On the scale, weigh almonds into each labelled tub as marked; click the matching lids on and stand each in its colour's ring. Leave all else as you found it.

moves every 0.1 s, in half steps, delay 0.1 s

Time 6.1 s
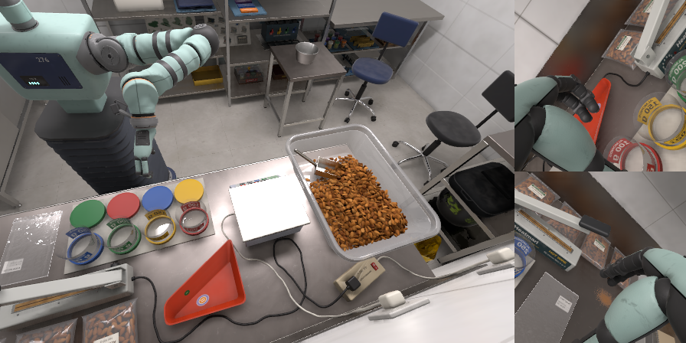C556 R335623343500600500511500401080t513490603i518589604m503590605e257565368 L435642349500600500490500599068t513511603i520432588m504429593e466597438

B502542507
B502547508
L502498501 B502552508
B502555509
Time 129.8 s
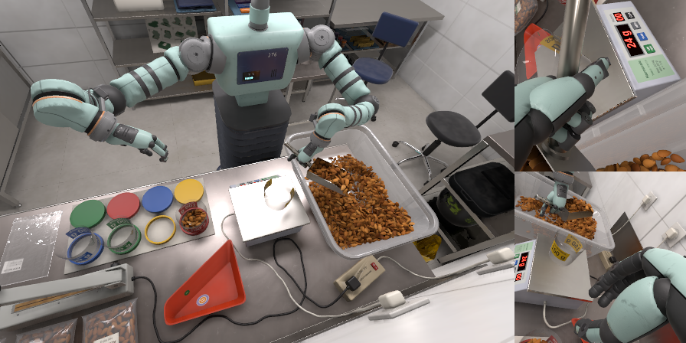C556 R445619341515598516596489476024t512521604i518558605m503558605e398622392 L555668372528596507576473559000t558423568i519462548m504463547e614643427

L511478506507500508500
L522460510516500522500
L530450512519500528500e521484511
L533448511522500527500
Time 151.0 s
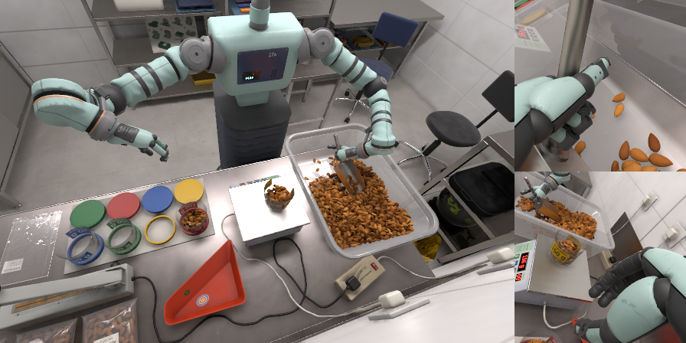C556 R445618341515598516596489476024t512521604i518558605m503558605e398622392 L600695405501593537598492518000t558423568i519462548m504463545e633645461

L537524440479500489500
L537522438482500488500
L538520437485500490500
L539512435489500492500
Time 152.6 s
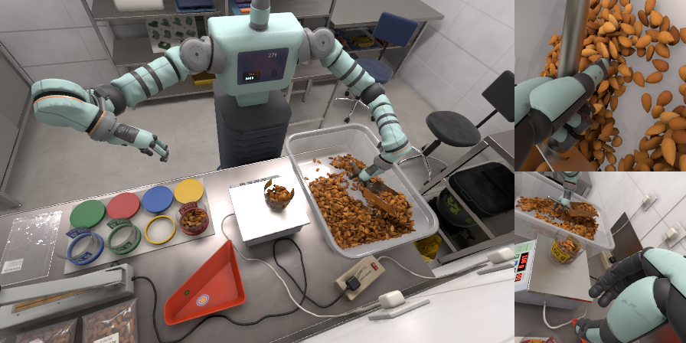C556 R445619341515598516596489476024t512521604i518558605m503558605e398622392 L621693368535592481591472529000t558423568i519462548m505463546e630647453

L492434516471500482500
L494462511481500490500
hold
L500496500
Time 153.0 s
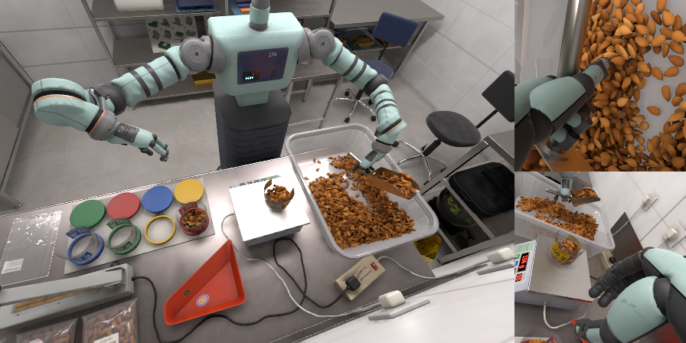C556 R445618341515598516596489476024t512521604i518558605m503558605e398622392 L620680371545582464588468535000t558423568i519462548m505463546e634644463

hold
hold
hold
hold
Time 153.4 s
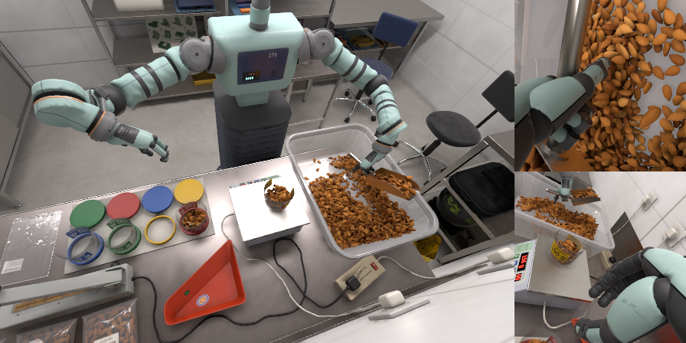C556 R445619341515598516596489476024t512521604i518558605m503558605e398622392 L620680370544582464588468535000t558423568i519462548m505463546e634644463

L498496504
hold
hold
hold
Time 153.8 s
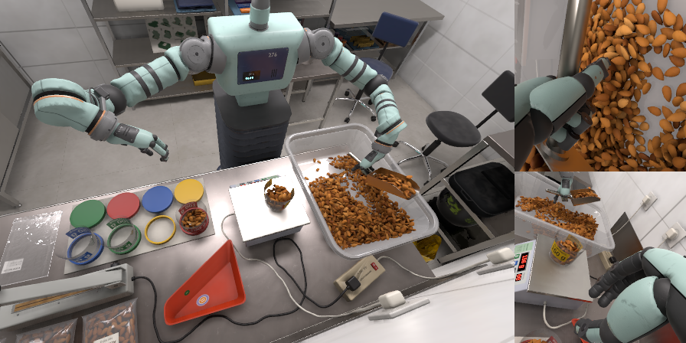C556 R445618341515598516596489476024t512521604i518558605m503558605e398622392 L620680371544582464588468535000t558423568i519462548m505463546e634644463

hold
L464488504503494504500
L428482503510488507500
L413480501511488508500e486500458
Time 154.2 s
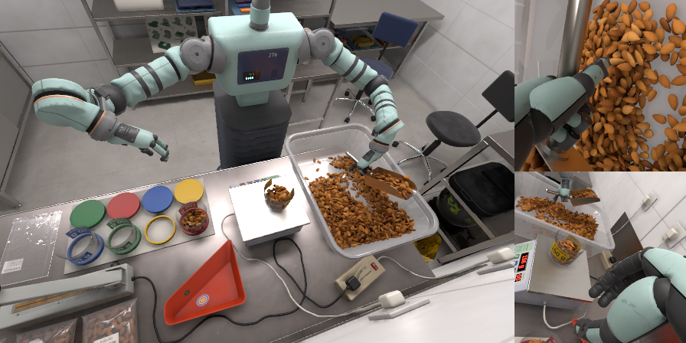C556 R446618341515598516596489476024t512521604i518558605m503558605e398622392 L615679371544584468587469537000t558423568i519462548m505463546e634643462

L413480501512488511500
L415478502511486513500
L418478501510486510500
L418478501510486510500
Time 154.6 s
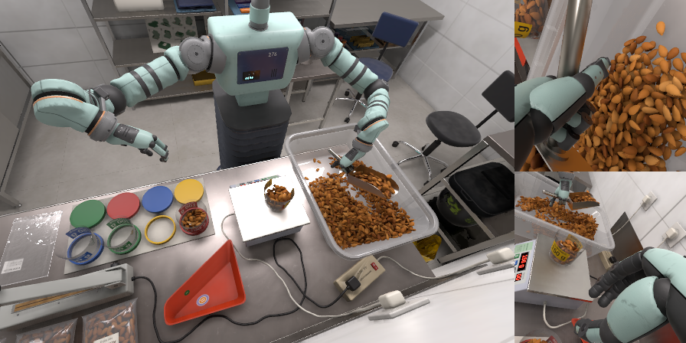C556 R445619341515598516596489476024t512521604i518558605m503558605e398622392 L596676371540590480586472543000t558423568i519462548m505463546e631642453

L417480503511486513500
L418480504511486513500
L418480504512488511500
L417478503510488510500e467496448
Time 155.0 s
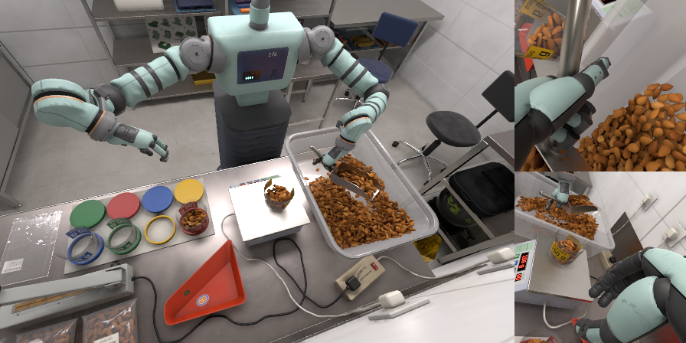C556 R445619341515598516596489476024t512521604i518558605m503558605e398622392 L577672371533594493583474550000t558423568i519462548m505463546e627640442

L418478501510486510500
L418480501510486510500
L424482502510488512500
L455486503505492507500
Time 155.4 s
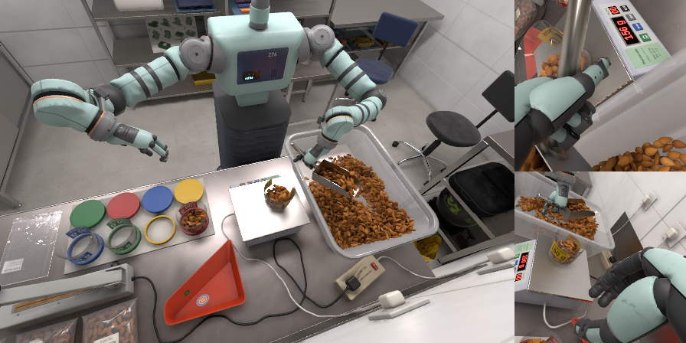C556 R445619341515598516596489476024t512521604i518558605m503558605e398622392 L558669372526596505579475556000t558423568i519462548m505463546e619638430

L486492504
hold
hold
hold
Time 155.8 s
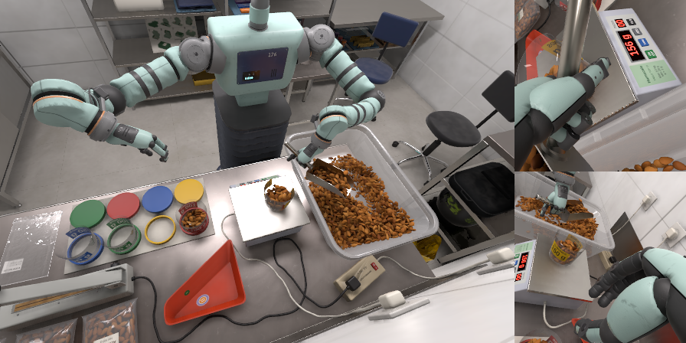C556 R445619341515598516596489476024t512521604i518558605m503558605e398622392 L555668372524597507578476557000t558423568i519462548m505463546e617637427

hold
hold
hold
L501480503506500510500
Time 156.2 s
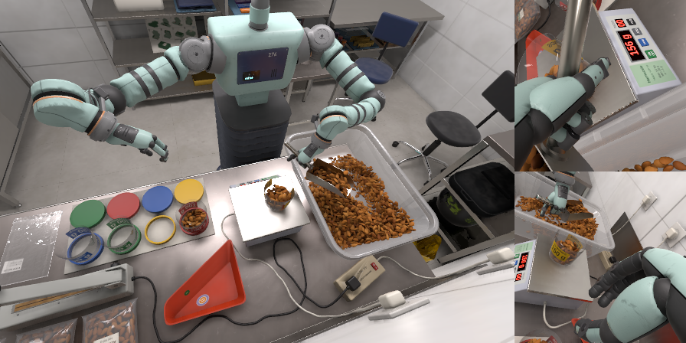C556 R445619341515598516596489476024t512521604i518558605m503558605e398622392 L555668372524597507578476557000t558423568i519462548m505463546e617637427

L503464504513500518500
L504458502516500522500
L502458501517500523500
L501458503517500523500
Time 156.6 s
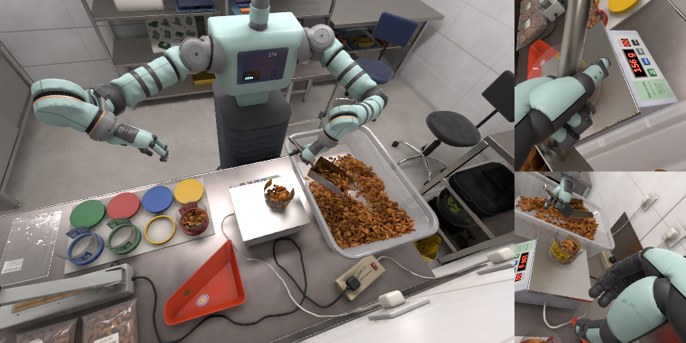C556 R445619341515598516596489476024t512521604i518558605m503558605e398622392 L554662372510598517581482555000t558423568i519462548m505463546e618635427

L501460503516500522500
L501460503516500522500
L507462499516500522500
L534476479509498514500e497498494
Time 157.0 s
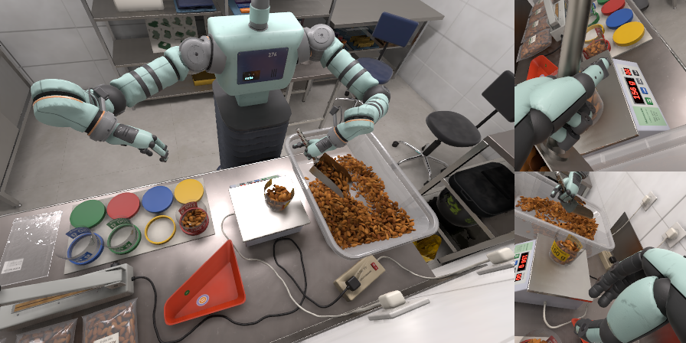C556 R445619341515598516596489476024t512521604i518558605m503558605e398622392 L554653372493595530584489553000t558423568i519462548m505463546e618632426

L553490465
L512498495
L466496530
L492496511
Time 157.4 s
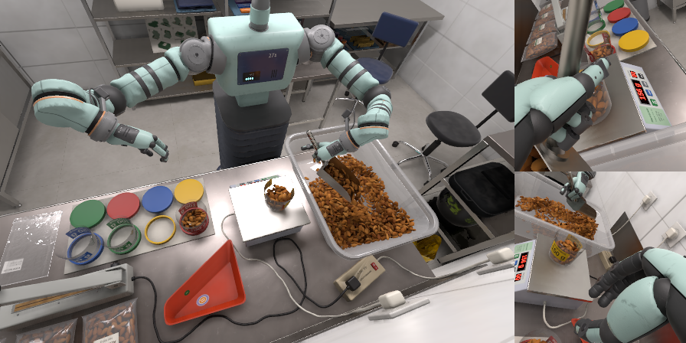C556 R445619340515598516596489476024t512521604i518558605m503558605e398622392 L558652369489594533584491553000t558423568i519462548m505463546e618631426

L535496478
L509496496
L462498532
L464496533
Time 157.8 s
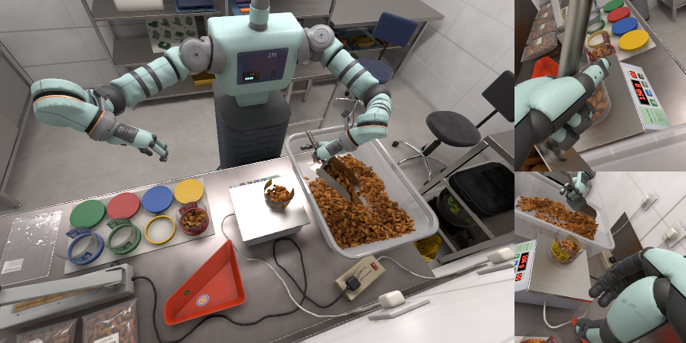C556 R445619341515598516596489476024t512521604i518558605m503558605e398622392 L557652370489594533584491553000t558423568i519462548m505463545e618631426

L486496518
hold
hold
L502496501
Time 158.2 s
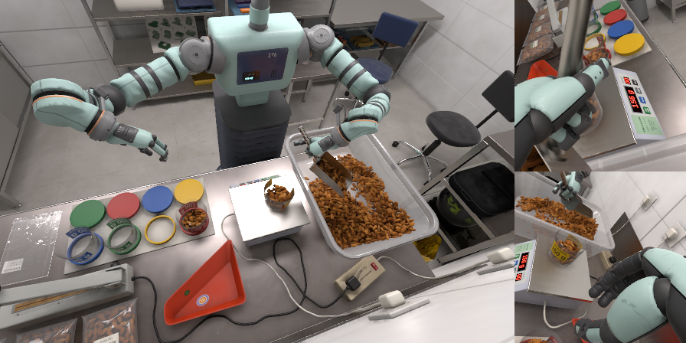C556 R445619341515598516596489476024t512521604i518558605m503558605e398622392 L554652373490594533584491553000t558423568i519462548m505463545e618632426

L502496501
hold
hold
hold
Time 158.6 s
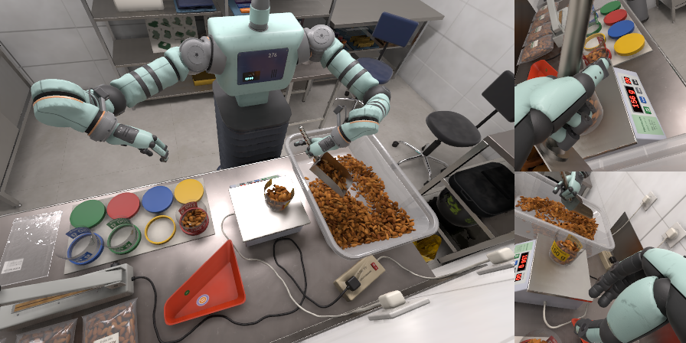C556 R445619341515598516596489476024t512521604i518558605m503558605e398622392 L554652373489594533584491553000t558423568i519462548m505463545e618632426

hold
L500506504490500488500
L499516506481500476500
L497520505478500470500
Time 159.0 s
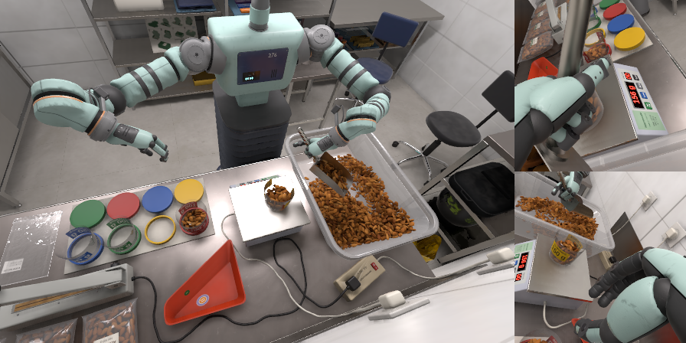C556 R445619341515598516596489476024t512521604i518558605m503558605e398622392 L554654373495596529583488554000t558423568i519462548m505463545e618632426

L497520505478500470500
L497520505477502472500e493506496
L497520505477502472500
L497520505477500472500
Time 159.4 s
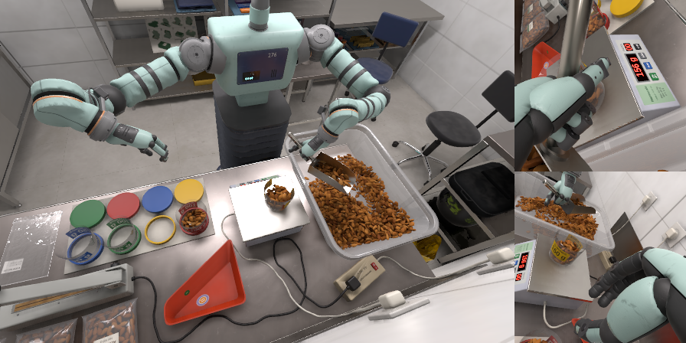C556 R445619341515598516596489476024t512521604i518558605m503558605e398622392 L553659373517598512580479556000t558423568i519462548m505463545e618632426

L492520507478500473500
L471514507484500480500
L446506507489500487500
L426500508
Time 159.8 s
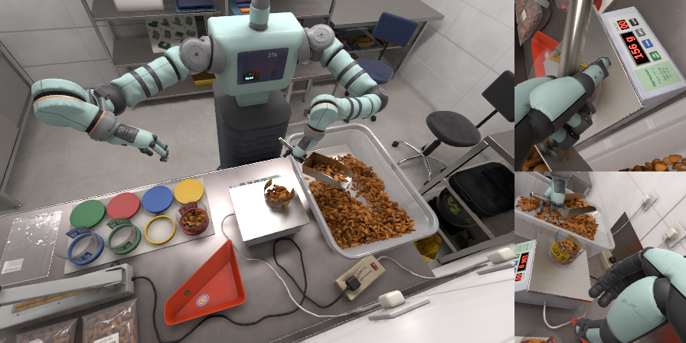C556 R445619341515598516596489476024t512521604i518558605m503558605e398622392 L549663373533594499576474560000t558423568i519462548m505463545e615632424

L410496507e436498454
L405494508498500499500e427498454
L405492508e425494458
L405494508
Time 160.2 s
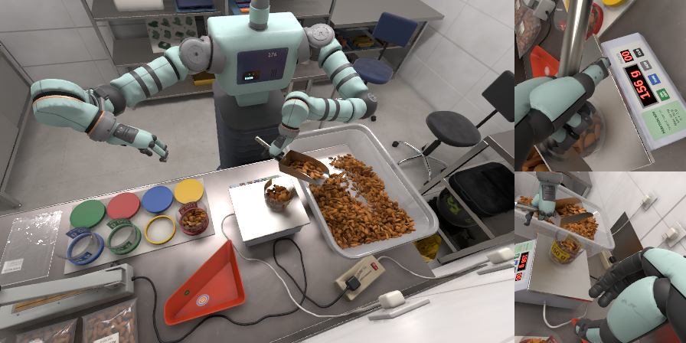C556 R445619341515598516596489476024t512521604i518558605m503558605e398622392 L530663374536593498575473560000t558423568i519462548m505463545e602631414

L406494511
L406494511
L408492507
L419492507502502505500
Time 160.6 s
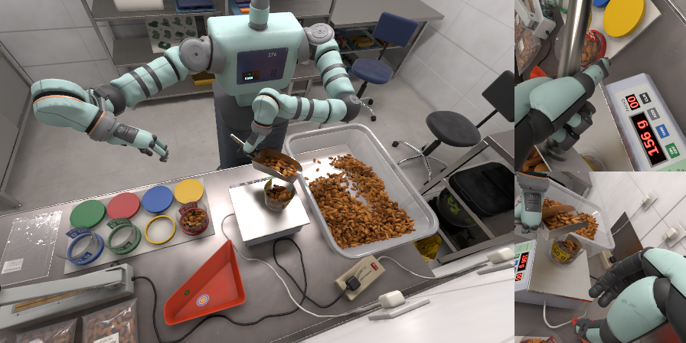C556 R445619341515598516596489476024t512521604i518558605m503558605e398622392 L508663375536593498575472560000t558423568i519462548m505463545e584627406

L435488506507500513500e448510495
L466484504512500520500
L494482503516500525500
L504486502511500517500
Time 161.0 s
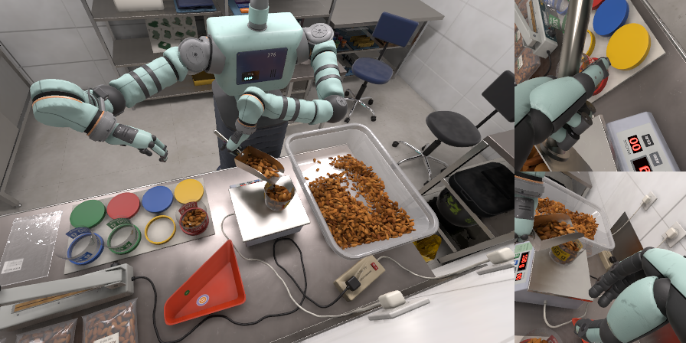C556 R445619341515598516596489476024t512521604i518558605m503558605e398622392 L496661376526596505578476558000t558423568i519462548m505463545e573628404

L504492502503500506500
hold
hold
hold
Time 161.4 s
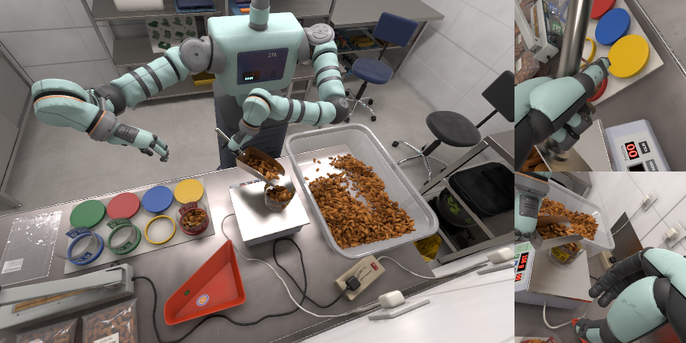C556 R445619341515598516596489476024t512521604i518558605m503558605e398622392 L496660376521597509579478557000t558423568i519462548m505463545e575630405

L507484499508500511500
L513472498517500523500
L514468496520500526500
L514466496520500526500
